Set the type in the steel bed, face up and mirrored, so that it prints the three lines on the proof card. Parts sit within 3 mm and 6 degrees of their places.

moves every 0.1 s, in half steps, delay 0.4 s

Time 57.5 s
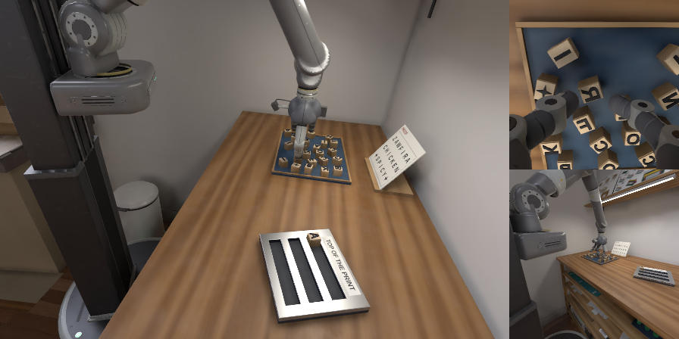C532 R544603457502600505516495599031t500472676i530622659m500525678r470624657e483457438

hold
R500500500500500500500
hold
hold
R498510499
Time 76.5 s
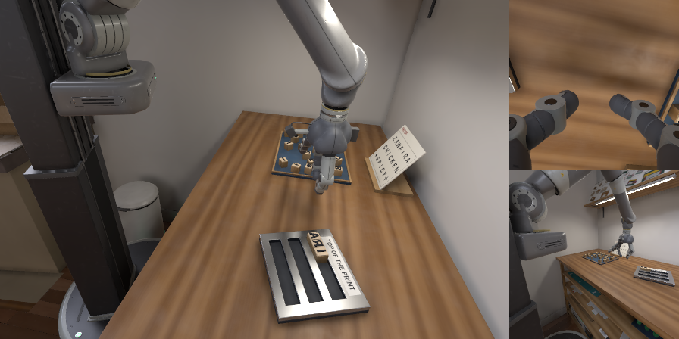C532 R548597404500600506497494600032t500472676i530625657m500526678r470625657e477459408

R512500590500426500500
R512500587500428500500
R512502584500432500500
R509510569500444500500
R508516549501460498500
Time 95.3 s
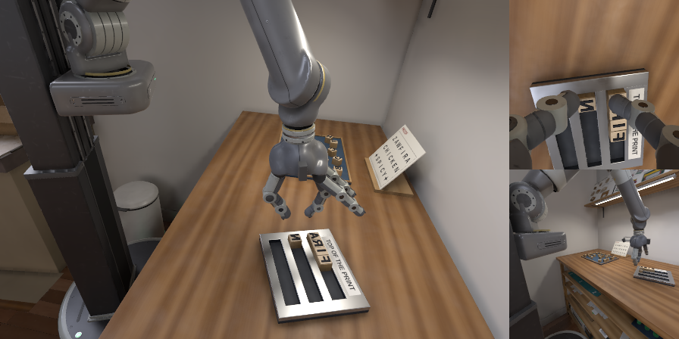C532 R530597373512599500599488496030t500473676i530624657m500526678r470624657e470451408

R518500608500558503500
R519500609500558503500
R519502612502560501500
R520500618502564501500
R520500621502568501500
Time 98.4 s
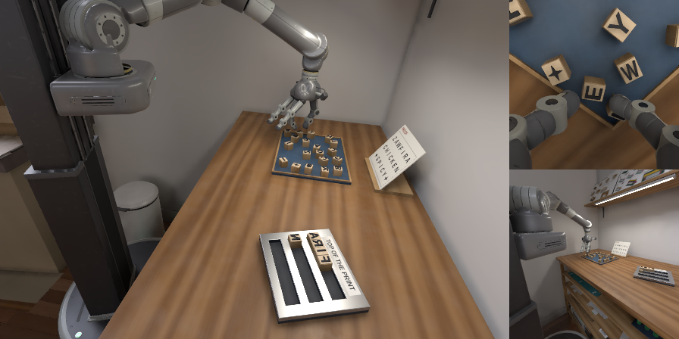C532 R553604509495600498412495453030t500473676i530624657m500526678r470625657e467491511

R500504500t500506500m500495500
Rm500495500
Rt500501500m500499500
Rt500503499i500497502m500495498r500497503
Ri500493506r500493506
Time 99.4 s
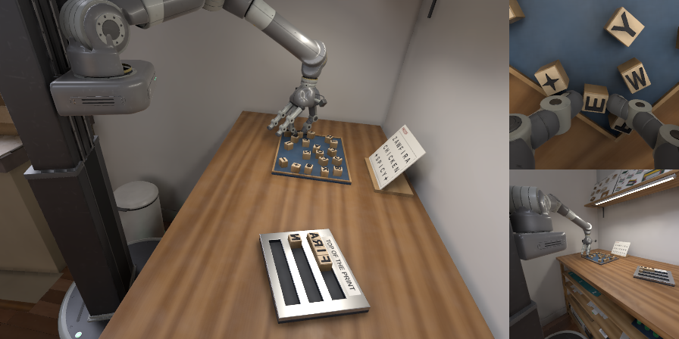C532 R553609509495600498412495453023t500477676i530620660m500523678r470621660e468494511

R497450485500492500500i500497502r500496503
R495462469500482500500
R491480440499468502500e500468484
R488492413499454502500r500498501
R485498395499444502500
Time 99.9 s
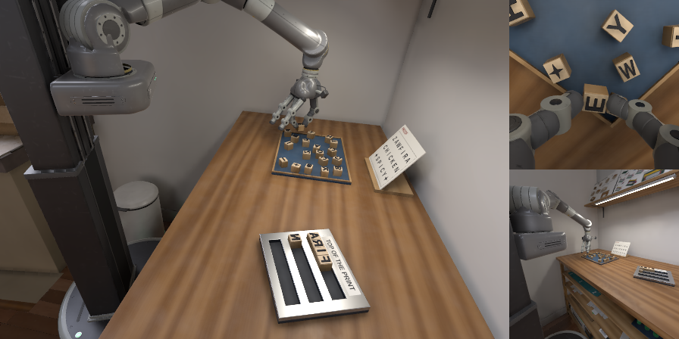C532 R552600508496600498412495452023t500477676i530612667m500523678r470613666e467489511

R483500385499438502500
R482500384499436502500
R483500385497436503500
R482500384497436500500
R482498384497436500500
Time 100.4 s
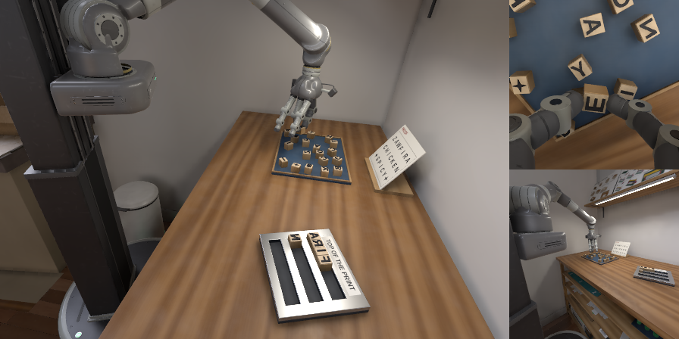C532 R549596487497600495439494421023t500477676i530611667m500523678r470610668e467477504

R482498384497436500500
R482500384497436500500
R482500384497436500500
R483498382497436500500
R482498384499438502500
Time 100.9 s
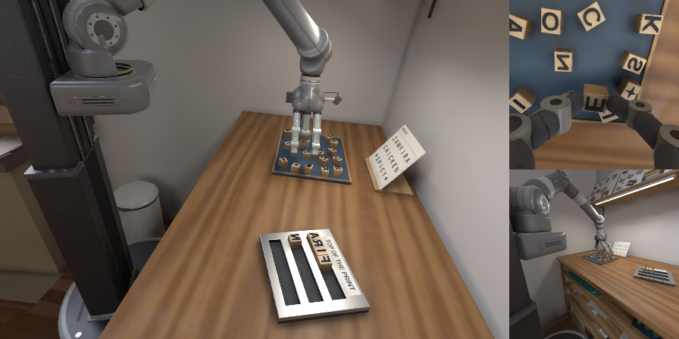C532 R545596454500600492497492400023t500477676i530611667m500523678r470610668e473464486

R482498384500438500500
R483500385498438499500
R482500386498438499500
R482498392498440499500
R482498392498442499500
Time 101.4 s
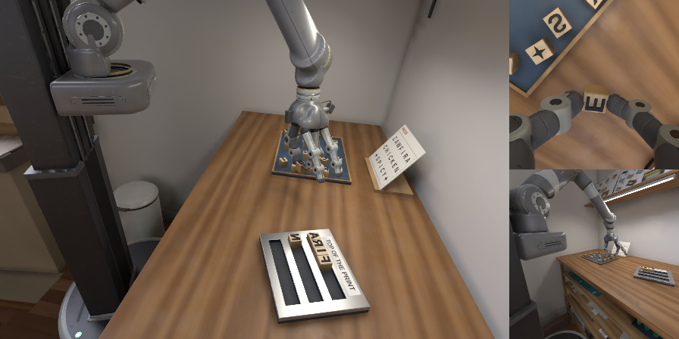C532 R540596421505600492556491418023t500477676i530611668m500523678r470610668e477454460

R482500392498442499500
R484500393498442499500
R484500393501442498500
R484500391501442498500
R484504399500448497500
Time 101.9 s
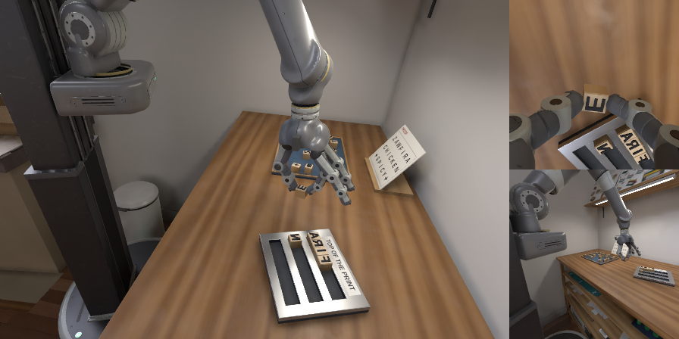C532 R535596390510599495592489463023t500477676i530611668m500523678r470610668e476450430

R489510421500458497500
R492516451498472499500
R497520476498488499500
R500518494
R500510500
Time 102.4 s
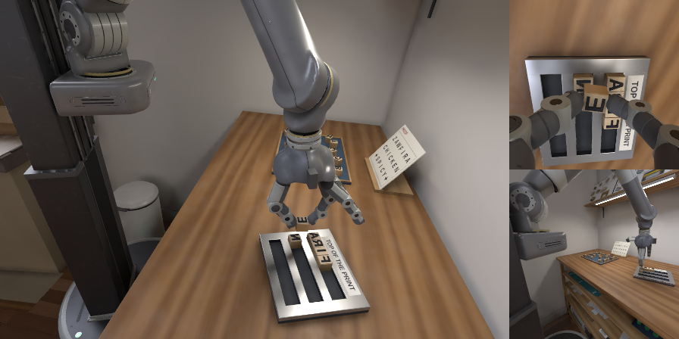C532 R531596362512599502598488515023t500477676i530611668m500523678r470610668e469454402

hold
R500500500500500500500
R500500500
hold
hold
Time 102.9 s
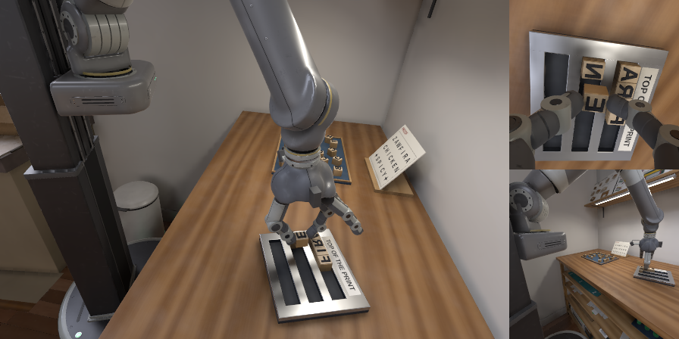C532 R530601357512599502596487524023t500477676i530611668m500523678r470610668e469458395

R498510499500498500500
R498520499500496500500
R500522500
R499518502
R497512503
R499508502
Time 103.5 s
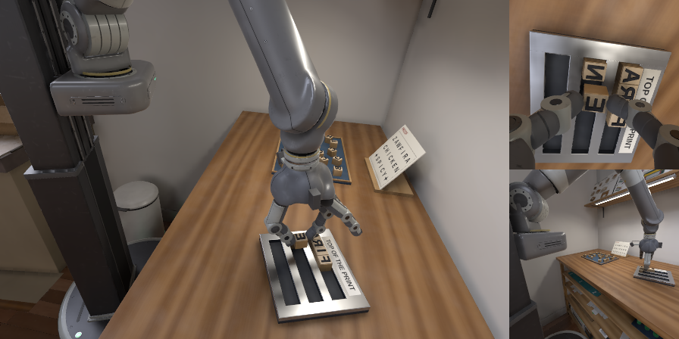C532 R530602357512599502596487526023t500477676i530611668m500523678r470610668e469459394

R499506502
R499506502
R497504503
R499504502
hold
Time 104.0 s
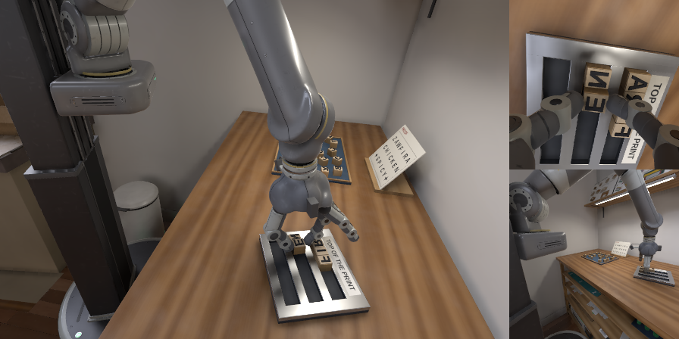C532 R530606357512599503596487526023t500477676i530611668m500523678r470610668e470461393

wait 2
Rt500502499m500497499
Rt500499500m500499500
Rt500498500m500502500
Rt500497500m500503500
hold
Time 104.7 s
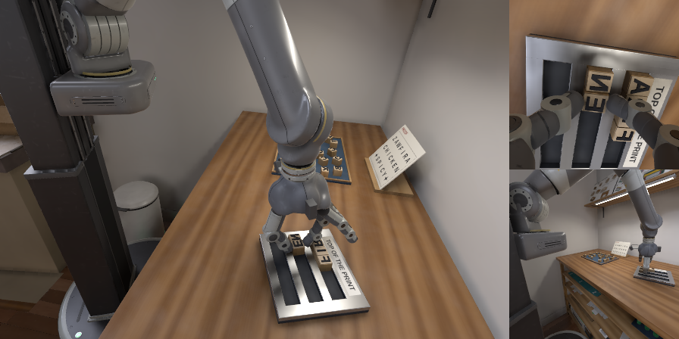C532 R529607357512599503596487526023t500477676i530611668m500523678r470610668e471462392

Rm500501500
R500496500m500499500
R500490500
R499478502t500498500i500506496r500506496
R499462502t500499500i500510493r500510493
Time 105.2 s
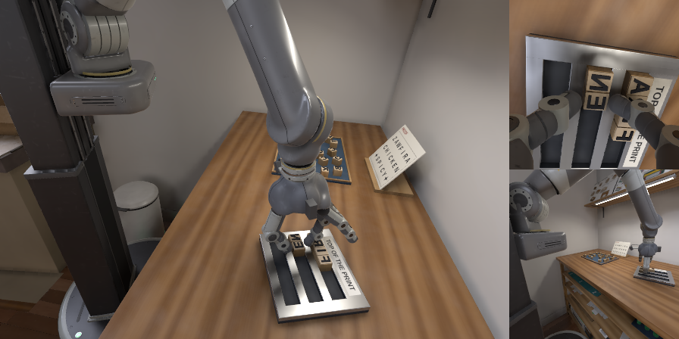C532 R529607357512599503596487526028t500475676i530611668m500525678r470610668e471462392

R502456507499496502500t500498500i500511492m500501500r500511492
R508462518499492502500t500499500i500508494r500508493
R519478543500482503500i500505496r500505496
R529490570500470503500r500503497
R538498591500462503500e523496538
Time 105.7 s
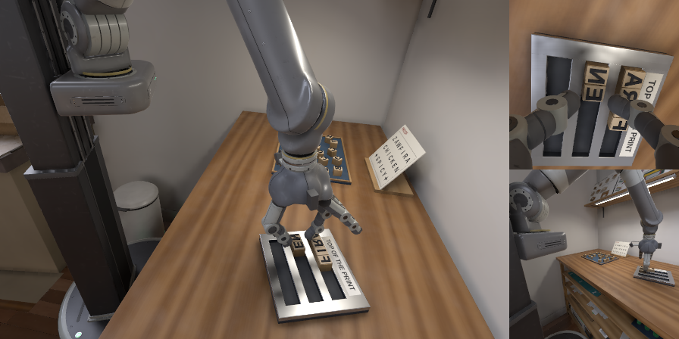C532 R529601357513599502596487527028t500473676i530618663m500524678r470617663e469459394

R544500605499456502500i500501499
R546500609499454502500
R546500609500454503500r500503497
R546500609497454503500r500503497
R546500609497454503500
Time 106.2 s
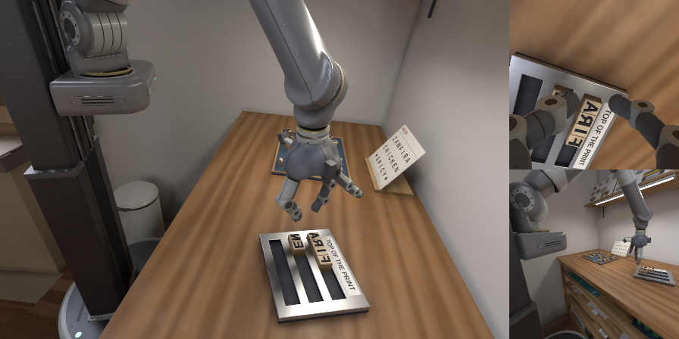C532 R537597375510599505586489551030t500472676i530624658m500525678r470621660e470455402

R546500612499454502500r500503497
R546500609499456502500r500503497
R545500607499456502500r500503497
R545502607499456502500r500503497
R539506592498460499500
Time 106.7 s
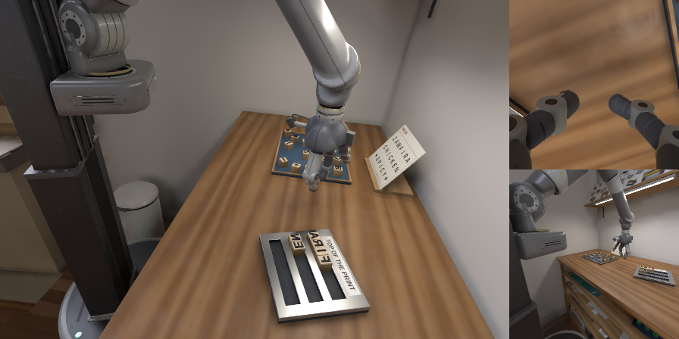C532 R550597406504600506555493583030t500472676i530625657m500525678r470618662e478457414

R529512570498470499500r500505496
R519518545500482500500r500506495
R510524522500492500500
R503522505r500505496
R500512500501500498500r500505496
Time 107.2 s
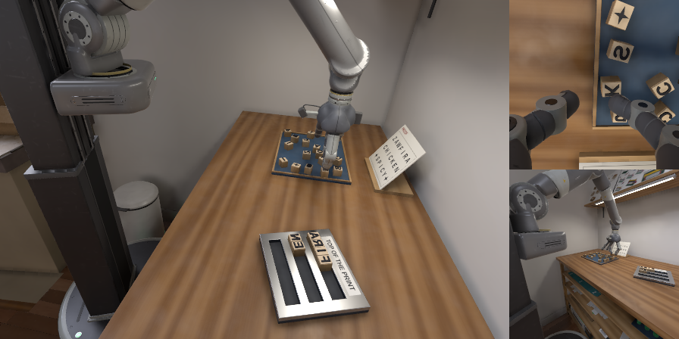C532 R561598434501600505517495598030t500472676i530625657m500526678r470615665e486463425

R500504500r500505496
Rr500503497
hold
hold
R498510499500498500500
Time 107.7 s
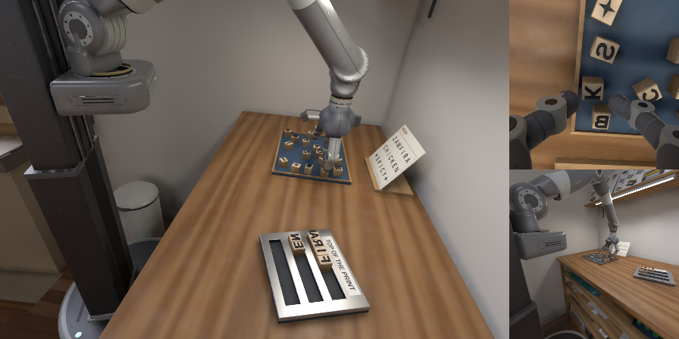C532 R563602438501600505511495599030t500472676i530625657m500525678r470622659e489467428

R498522499
R500526500
R500522500
R500514500
R500508500t500505500m500496500
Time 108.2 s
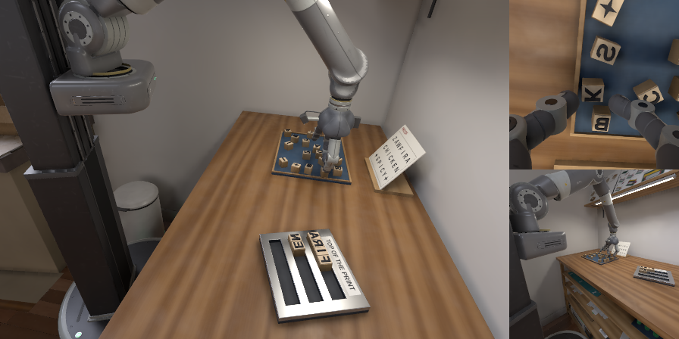C532 R563604438501600505510495599030t500472676i530625657m500525678r470624657e490468428

Rt500506500m500495500
Rm500495500
Rt500502500m500498500
Rt500503499i500498502m500495498r500497502
Ri500495504r500493506
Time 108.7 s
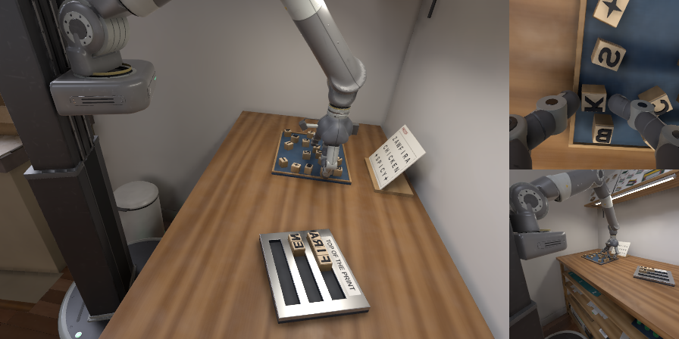C532 R563609438501600505510495599027t500474676i530625657m500524678r470624657e492471428

Rt500504498i500494505m500493498r500493506
R500492500i500495504m500494499r500494505
R500480500i500494505r500493505
R498462499t500504499i500494505r500494504
R497448497
R496450486500506500500i500499501m500494498r500497502
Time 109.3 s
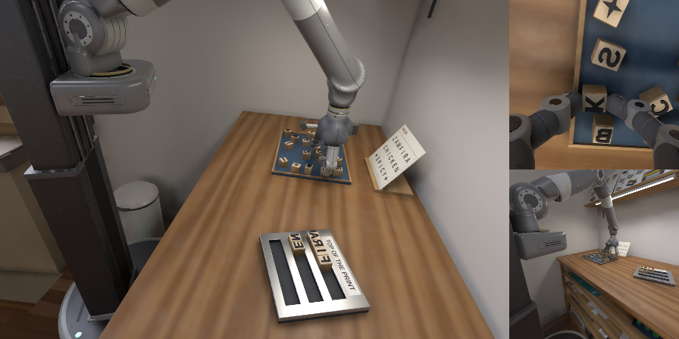C532 R563609438501600505510495599023t500476676i530620661m500522678r470619661e492471428

R489462470502514501500
R479480439502526501500i500502498
R468492412503538500500
R460500394503546500500
R456500385503550500500
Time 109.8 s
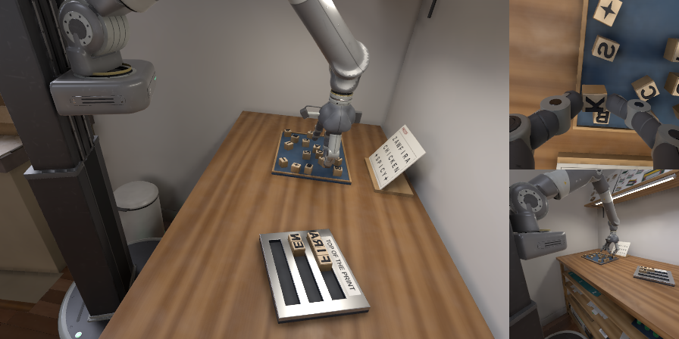C532 R562598437501600505512495599022t500477676i530614666m500522679r470612667e487464427

R455500384503550500500
R456500383501550498500
R456500383501550498500
R456500383501550498500
R456500383501552498500
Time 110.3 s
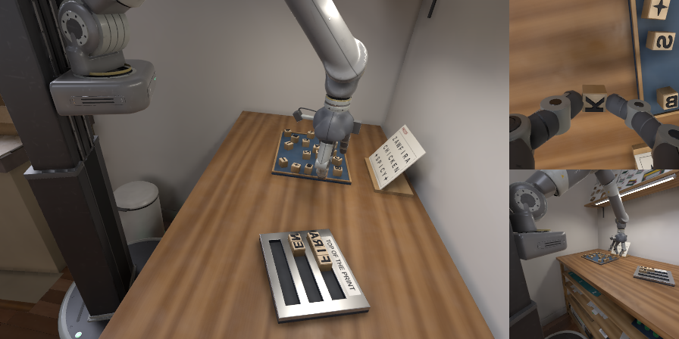C532 R553596413504600507547492588022t500477676i530611668m500522678r470611667e480458417

R456500383501550498500
R456500385500550497500e483504467
R460502394500548497500
R467506413498538499500
R477512435500526500500
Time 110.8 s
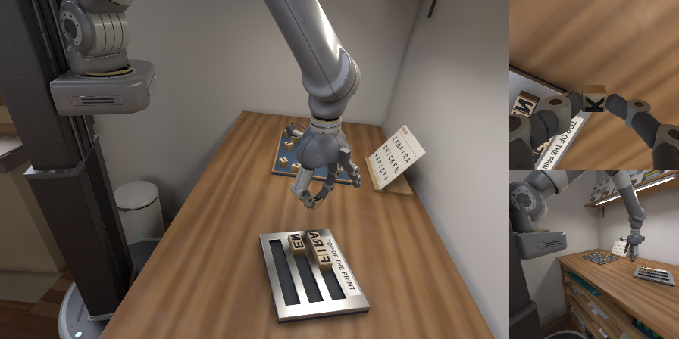C532 R541596379508599506583490554022t500477676i530611668m500522678r470611667e473456404

R488518465500514500500
R495520488498506499500
R501514498
R502508501
hold
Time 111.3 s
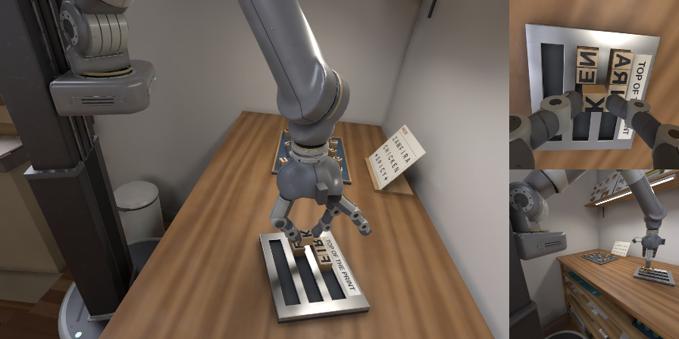C532 R532597353512599502598488518022t500477676i530611668m500522678r470611667e470458395

R499500502500500500500
hold
R500500500
hold
R500510500500502500500
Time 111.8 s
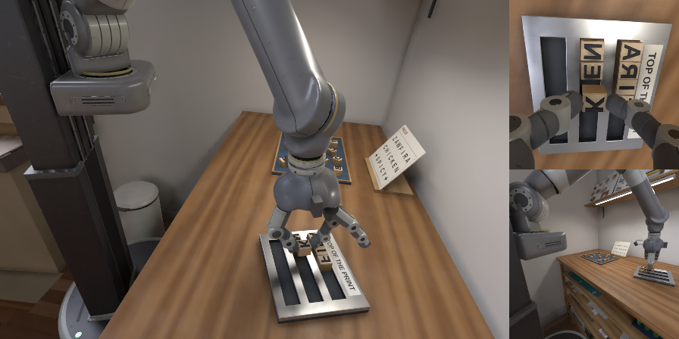C532 R531601351512599502598488515022t500477676i530611668m500522678r470611667e470460394

R498518499
R498522499
R500518500
R499512502
R499508502
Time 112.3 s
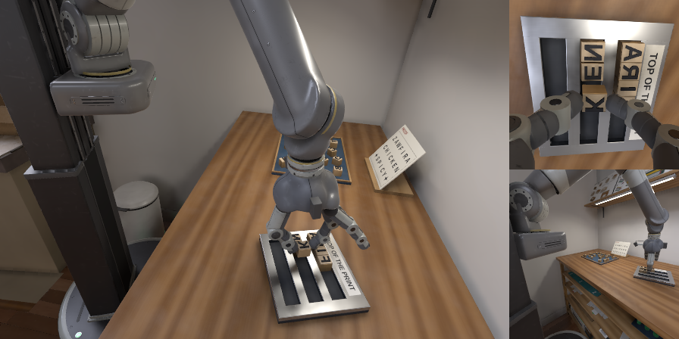C532 R531602351512599502598488514022t500477676i530611668m500522678r470611667e471461393

R497506503
R497506503
R499506502
R499504502
hold
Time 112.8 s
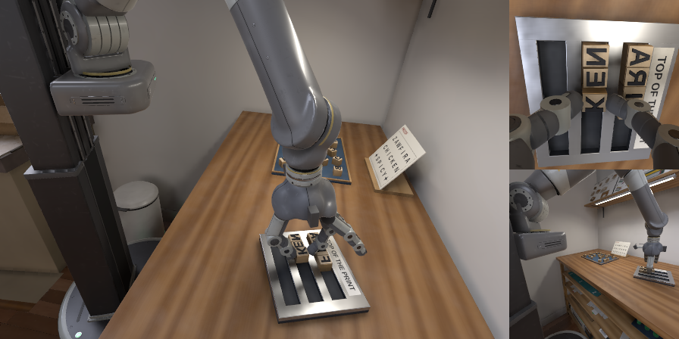C532 R531606351512599502598488514022t500477676i530611668m500522678r470611667e472463392

hold
Rt500502499i500505497m500495498
Rt500501500i500502499m500498500
Rt500499500i500499500m500501500
Rt500498500i500498502m500502500
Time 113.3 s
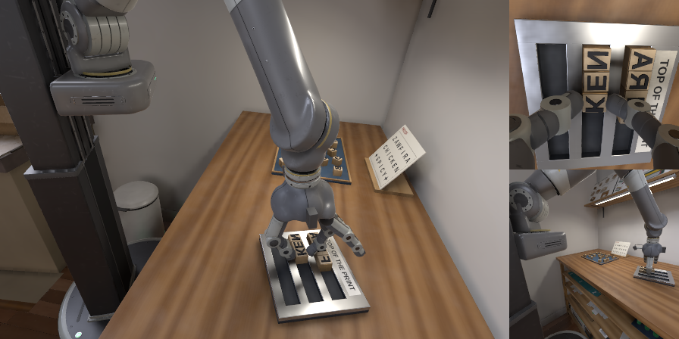C532 R530607352512599501598488514022t500477676i530611668m500522679r470611667e472464392

Rt500497500i500497502m500503500
R500502500i500501500
Rr500501499
R500500500i500504497m500501500r500504497
R500498500
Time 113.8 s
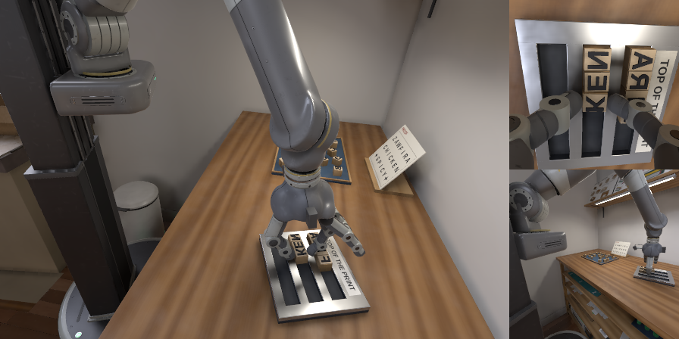C532 R530607352512599501598488514026t500475676i530611668m500524679r470611667e472464392

R500492500i500503498r500503498
R500484500
R500470500i500505496r500505497
R500458503t500499500i500507495r500507495
R503460515500504500500r500507494
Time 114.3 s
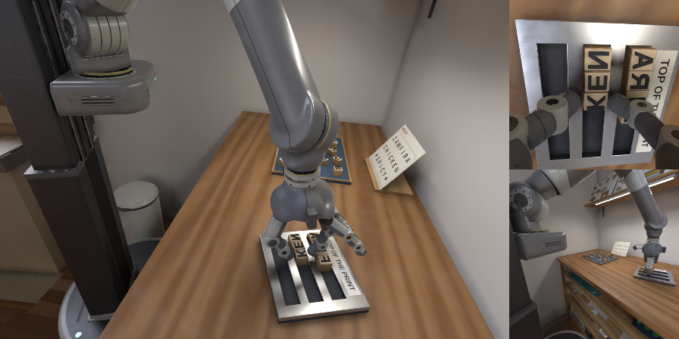C532 R530607352512599502598488514029t500473676i530614666m500525679r470614665e472464392

R505470534502506501500i500505495r500505496
R514484563502508501500i500505496r500504497
R521494589500512503500
R525498609499516502500
R527500619499516502500r500501499
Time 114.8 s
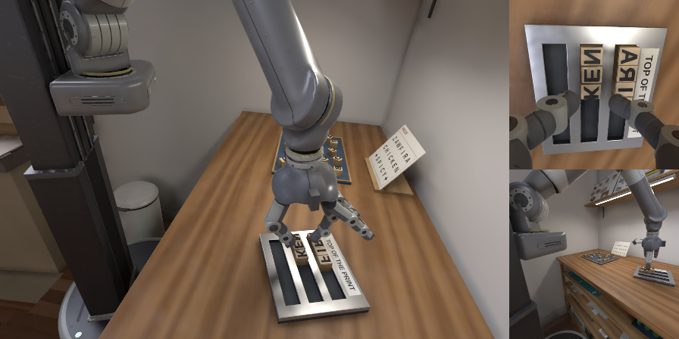C532 R531598354512599501598487512030t500473676i530620661m500525679r470621660e470458395

R526500620500516503500
R526500620500516503500
R527500621500518503500
R527500621502518501500
R526500620502516501500
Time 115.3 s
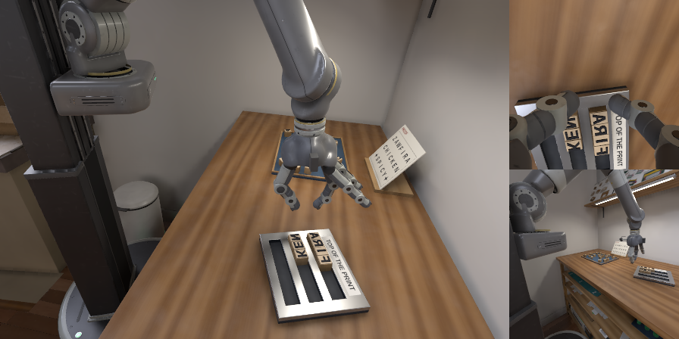C532 R537597382511599500599489499030t500472676i530624657m500525679r470623658e474453412

R526500620499516502500
R527500621499516502500
R529500623502516501500
R527500621502516501500e502518586
R524500619502516501500
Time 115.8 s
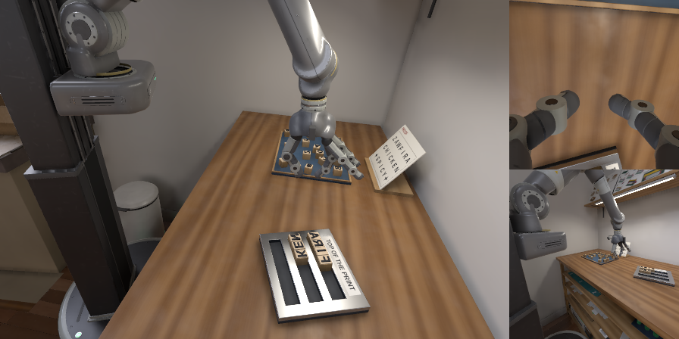C532 R544597415509600498598491482030t500472676i530624657m500525679r470623658e478452435

R527500621500516500500
R528500620500518500500
R527500621502516501500
R526500620502516501500
R526500620502516501500
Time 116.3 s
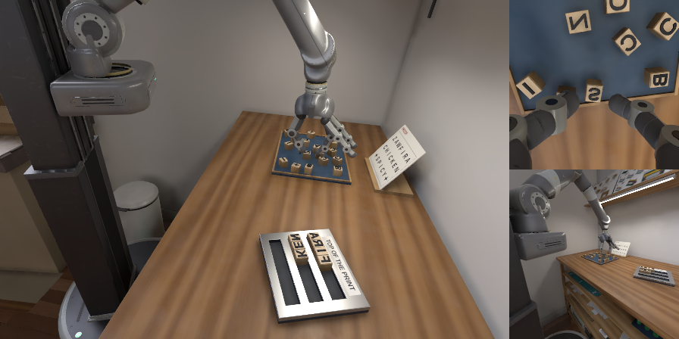C532 R552597449508600497594492466030t500472676i530624657m500525679r470623658e479456459

R527500619502516501500
R527502616500516500500
R525502612500516500500
R519508591502512501500
R515518566503508500500
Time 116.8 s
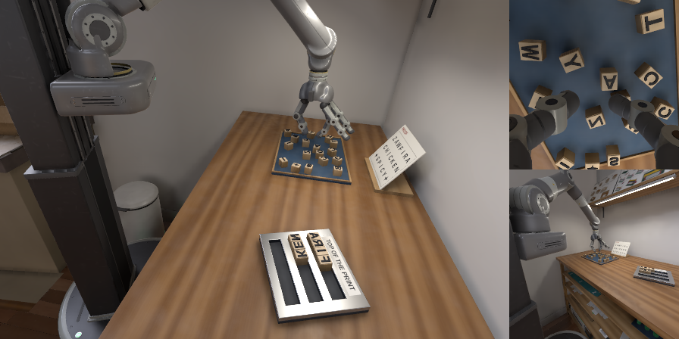C532 R559597483505600497587494451030t500472676i530624657m500525679r470623658e478465479

R510524535
R504522511501502498500
R502516501
R500510500
hold
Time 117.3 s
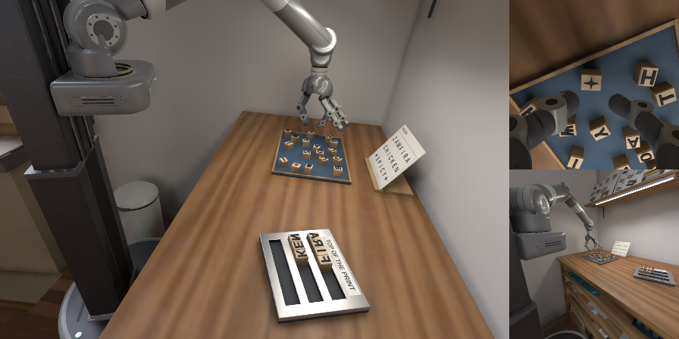C532 R564600508504600497580495441030t500472676i530624657m500525679r470623658e479479492

hold
hold
R500510497
R498522499
R500526500
R502520501500498500500
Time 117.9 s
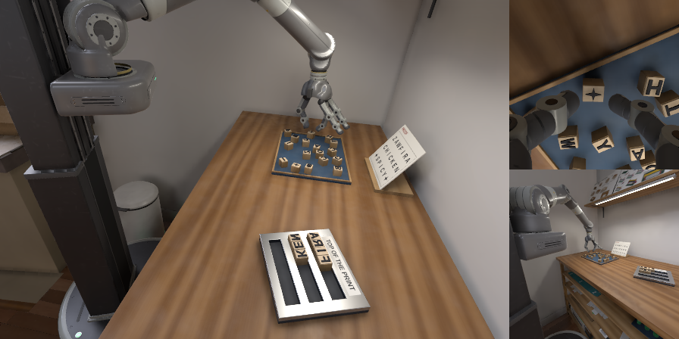C532 R565603509504600497580495440030t500472676i530624657m500525679r470623658e480482493

R500514500
R501508498t500505500m500495500
Rt500506500m500494500
R500500500m500494500
Rt500502499m500496499r500501499
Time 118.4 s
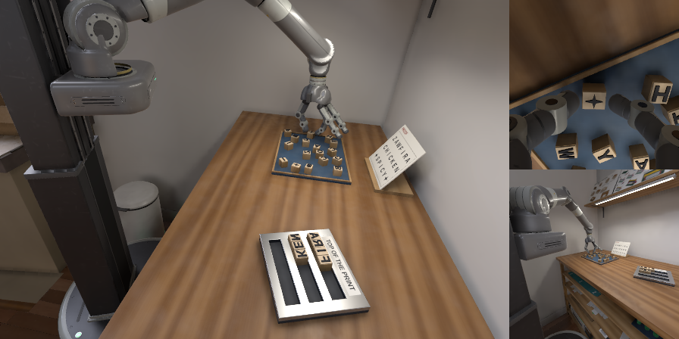C532 R565608509504600497580495441030t500472676i530624657m500525679r470623658e481485493

Rt500503498i500497503m500494497r500498501
R500492500t500505498i500495504m500492497r500496503
R500480500i500494505m500493498r500496503
R498460499i500495504r500499501
R498448496i500494505
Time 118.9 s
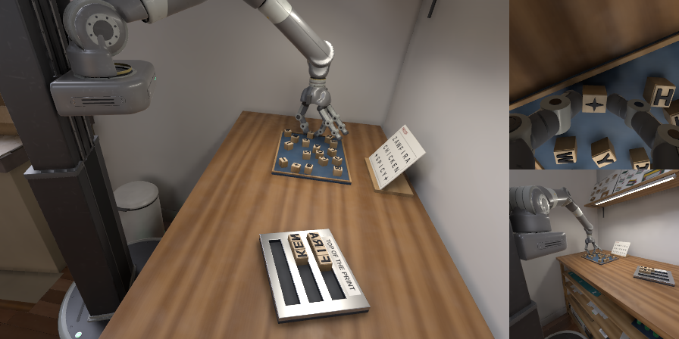C532 R565609509504600497581495441023t500476677i530624657m500522679r470623658e481485493

R496450486500498500500
R491464471500496500500
R482480442500492500500i500499500
R474492414499488502500i500501499r500499500
R468498396497484500500
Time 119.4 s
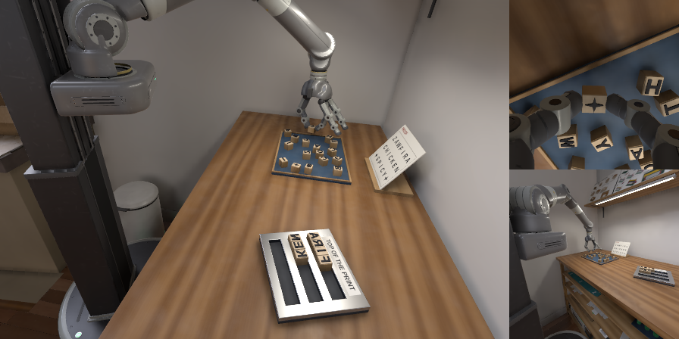C532 R565601509505600497581494441022t500476676i530617663m500522679r470616665e479480492

R465500388498484499500i500497502
R462500388500484500500i500497502r500496503
R464498386500482500500
R465500385498482499500i500498501r500495503e497462442
R464500386498484499500
